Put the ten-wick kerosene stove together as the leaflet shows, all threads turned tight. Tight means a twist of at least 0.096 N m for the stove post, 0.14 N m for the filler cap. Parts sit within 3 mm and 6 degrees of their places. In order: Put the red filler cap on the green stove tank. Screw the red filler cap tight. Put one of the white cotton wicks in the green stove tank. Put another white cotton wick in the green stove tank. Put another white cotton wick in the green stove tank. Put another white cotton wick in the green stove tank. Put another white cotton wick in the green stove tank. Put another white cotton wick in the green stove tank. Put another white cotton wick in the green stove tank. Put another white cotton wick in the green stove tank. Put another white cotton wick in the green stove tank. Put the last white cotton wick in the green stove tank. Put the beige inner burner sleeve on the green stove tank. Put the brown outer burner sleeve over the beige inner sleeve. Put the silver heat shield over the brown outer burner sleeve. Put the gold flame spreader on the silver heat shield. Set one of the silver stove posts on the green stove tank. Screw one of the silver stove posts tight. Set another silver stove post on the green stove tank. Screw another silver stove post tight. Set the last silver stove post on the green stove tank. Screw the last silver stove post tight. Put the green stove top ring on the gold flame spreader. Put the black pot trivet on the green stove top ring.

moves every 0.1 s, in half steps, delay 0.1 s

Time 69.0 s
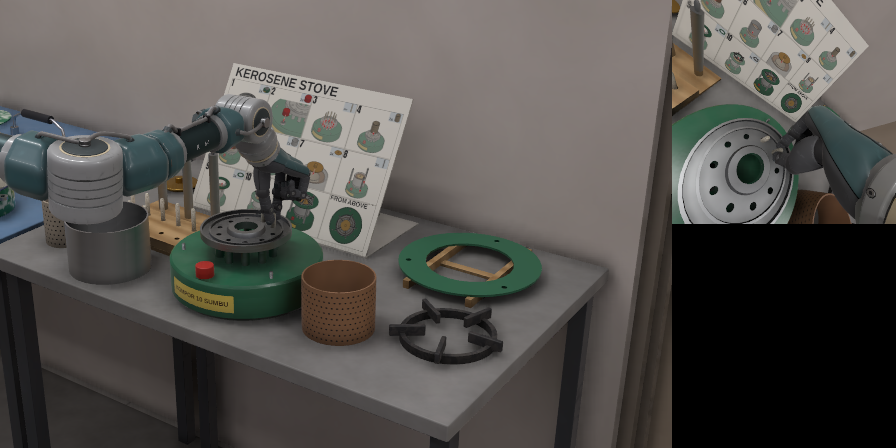C524 R476677666498600499558502582000t515534625i516553626m506544566r490541559l478541554e417627577

R498498500t500498500i500501500
R496486500t500498500i500501501
R496474502t500497500i500502501
R490476506t500493499i499510499m500500503r500500502l500500502
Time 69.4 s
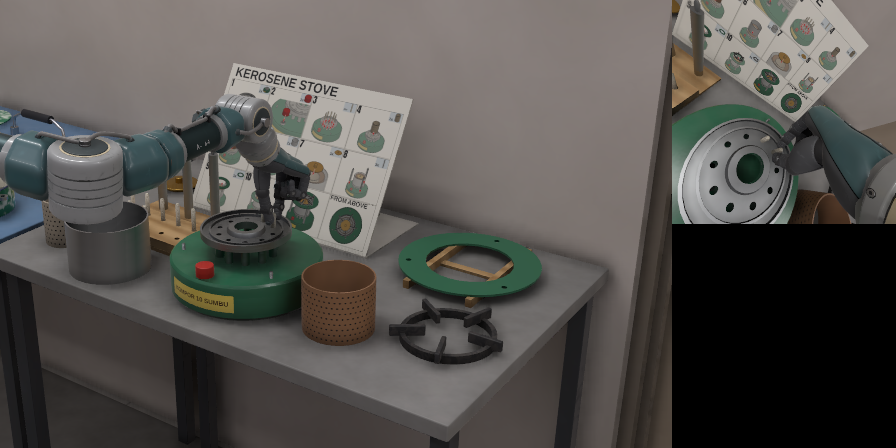C524 R476675666498600499558502582004t515531625i516555627m506544566r490541559l478541554e417626577

R480484511500502500500t500495499i499510499m500499505l500499504
R459492524500506500500t500499499i499508499m500500506
R440498538500510500500t500502500m500499504r500500502l501499503
R422506551500512500500m500500502l501499502
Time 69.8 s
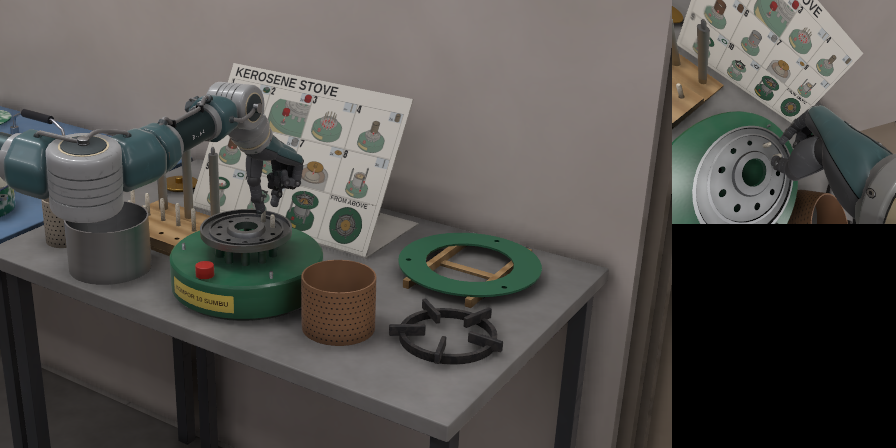C524 R470672670498600499560502580012t515527624i515564626m506544572r490541561l478540557e418626577

R412510557500514498500t500502500m500500502r500500502l501500502
R408512560500514498500r500500502
R408512560500516500500r500500502
R408512560500516500500r500500502e514524547
